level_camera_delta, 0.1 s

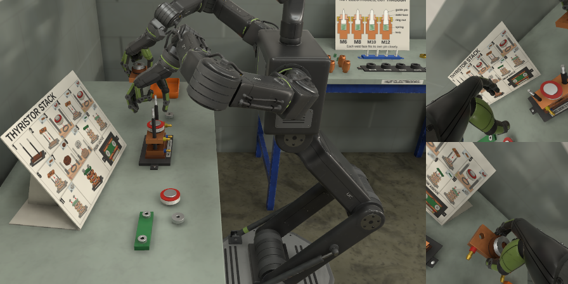R -246 547 1387, 0 100 8, -100 0 -6, 47, tips 16 15 125, 23 78 126, 6 77 125, -11 43 56, -22 42 51. L -169 533 1084, 0 100 -9, 100 0 1, 67, tips 15 -6 124, 24 -87 125, 6 -88 126, -10 -40 66, -21 -39 59. Base. Camera 755, 1 51 86, 100 -2 0

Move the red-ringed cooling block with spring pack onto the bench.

R488540529500500500485t503543486i499476494m500478493r500500500l501500500 L497500554498500500499t500500500i500500500m500499500r500500500l500500499 B500500500
